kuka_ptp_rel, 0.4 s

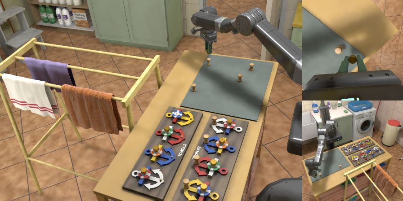R joints 31 79 20 0 81 -76, 680 -451 73, 0 0 -100, 70 -71 0, 24. Torso joints 538. Base. Camera 179 1142 1109, 39 -67 -64, -90 -41 -12

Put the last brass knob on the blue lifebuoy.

PTP_REL {A1 -6.25, A2 -11.25, A3 19.39, A4 0.03, A5 -8.22, A6 -18.12}
GRIP(18.9)
